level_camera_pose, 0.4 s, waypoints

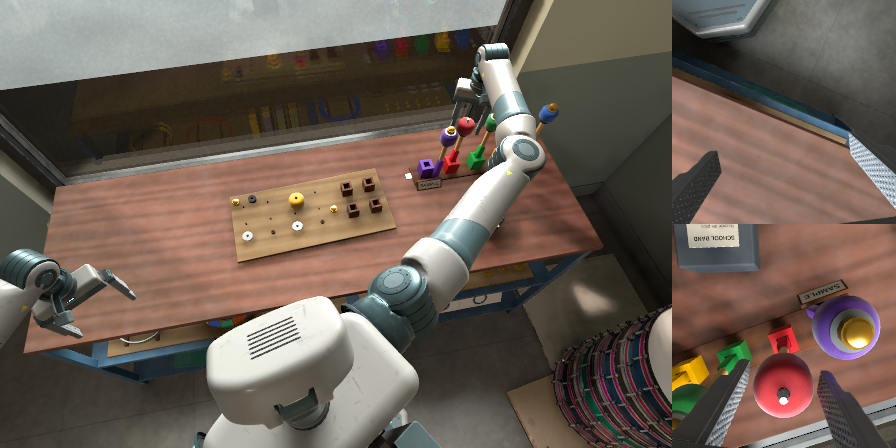R 406 950 891, 0 100 0, -95 0 30, 68. L -570 924 277, 0 100 0, -74 0 -67, 128. Base. Camera 1176, -1 87 49, 100 1 0
R601737473500600500405500530068 L358731319500600500426500433128 B500500500

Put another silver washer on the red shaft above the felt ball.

R601733473
